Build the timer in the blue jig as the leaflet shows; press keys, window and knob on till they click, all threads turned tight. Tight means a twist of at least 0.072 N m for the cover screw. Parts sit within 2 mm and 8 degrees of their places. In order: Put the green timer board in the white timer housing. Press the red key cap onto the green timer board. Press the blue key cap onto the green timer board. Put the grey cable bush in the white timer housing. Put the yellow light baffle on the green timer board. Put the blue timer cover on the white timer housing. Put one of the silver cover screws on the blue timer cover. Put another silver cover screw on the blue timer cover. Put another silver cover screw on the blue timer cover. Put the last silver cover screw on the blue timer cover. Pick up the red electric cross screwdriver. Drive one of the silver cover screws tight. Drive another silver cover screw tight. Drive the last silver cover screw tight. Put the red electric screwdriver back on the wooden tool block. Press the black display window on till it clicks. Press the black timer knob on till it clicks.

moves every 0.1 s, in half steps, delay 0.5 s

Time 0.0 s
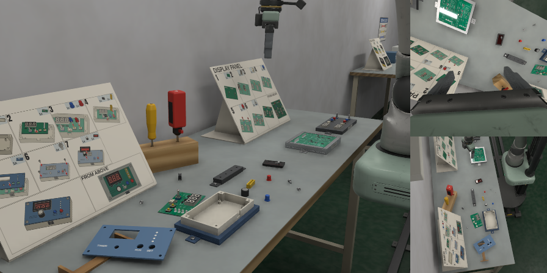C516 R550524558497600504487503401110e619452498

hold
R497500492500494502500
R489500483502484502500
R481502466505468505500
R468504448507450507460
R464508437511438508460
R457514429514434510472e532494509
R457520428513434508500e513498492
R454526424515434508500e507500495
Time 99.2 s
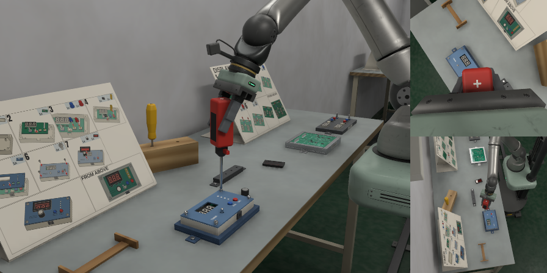C516 R507556462459589480456500590042e592464527

R498518500
hold
R498518500
hold
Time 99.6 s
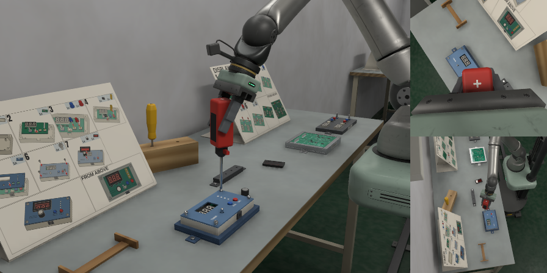C516 R507557462459589480456500590042e592464527

hold
hold
R498518500
hold
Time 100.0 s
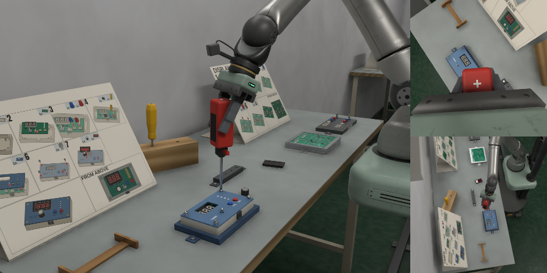C516 R507557462459589480456500590042e591464527

hold
hold
hold
hold
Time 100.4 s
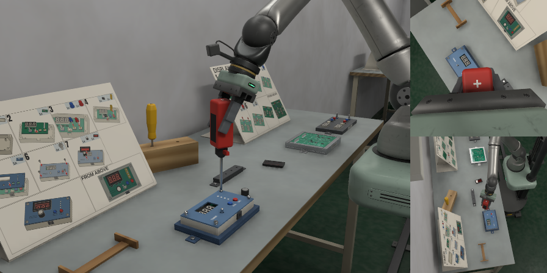C516 R507557462459589480456500590042e591464527

R498518502
hold
hold
R498514502500498500500
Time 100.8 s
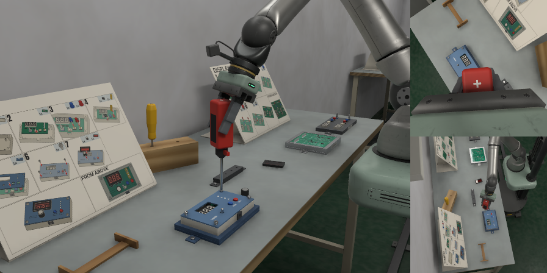C516 R507557462460589479454500589042e591464528

R500510502500492500500
R500506502500490500500
R502502502500488500500
R502496502
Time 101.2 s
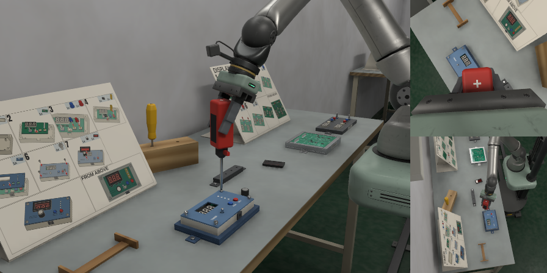C516 R507557462460589479454500589042e591464528

R502490500
R505480495
R511472492
R528476484500506500500
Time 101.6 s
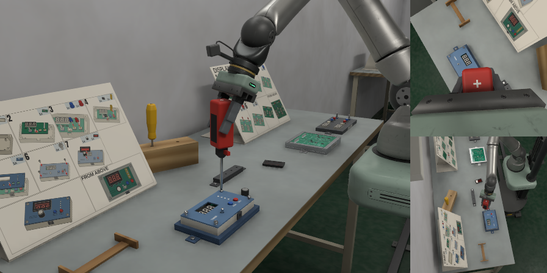C516 R507557462460589477451500587042e591466530

R546486471500510500500e535470466
R555496462500510502500e538468456
R554508466500510500500
R541512474500508500500
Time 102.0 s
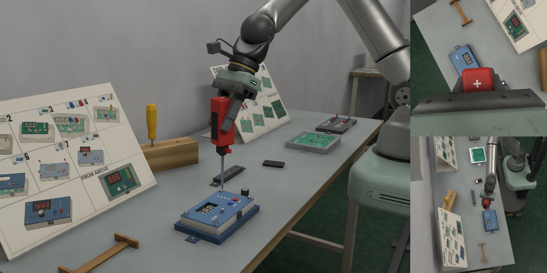C516 R508555461461589476447500585042e591466532

R522510487
R509504495
hold
hold
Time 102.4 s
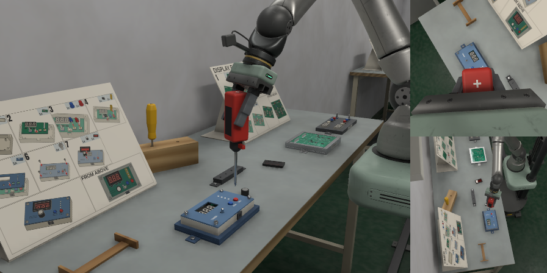C516 R515552457460589478451500587042e599460525

hold
R500502500
R500504498
R502506498
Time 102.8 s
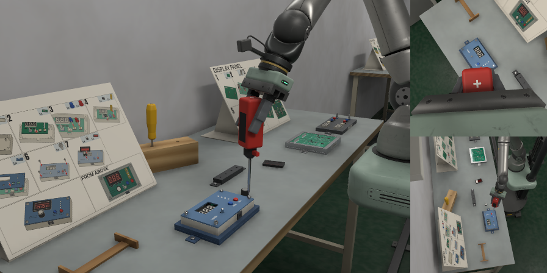C516 R523554452459589480456500590042e603456519

R502506500
R500508500
R498512500
R498514500
R498518500
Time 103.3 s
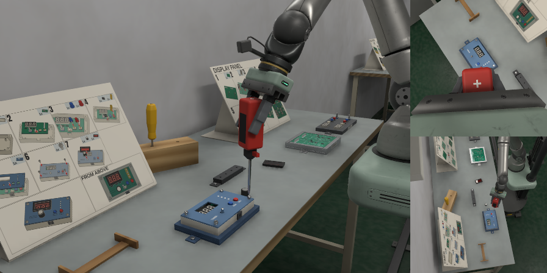C516 R523555452459589480455500590042e602457519

R498520500
hold
hold
hold
